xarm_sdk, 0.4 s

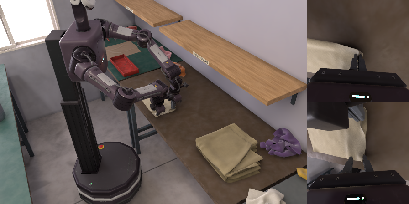R 423 -54 33, -15 41 -90, 48 -76 -43, 30. L 527 -1 26, -10 6 -99, 49 -87 -10, 2. Base. Camera 551 -1492 1176, -8 80 -59, 100 5 -7
right.set_servo_cartesian([422.9, -54.0, 32.9, -154.3, -4.8, 29.8])
right.set_gripper_position(235)
left.set_servo_cartesian([526.7, -0.8, 25.7, -174.2, 3.0, 29.8])
left.set_gripper_position(14)
base.move(0.0, 0.0, 0.0)

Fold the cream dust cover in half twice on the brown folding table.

right.set_servo_cartesian([420.9, -52.7, 36.5, -167.9, -4.1, 29.9])
right.set_gripper_position(312)
left.set_servo_cartesian([526.7, -0.8, 25.6, -174.3, 2.9, 29.8])
left.set_gripper_position(0)
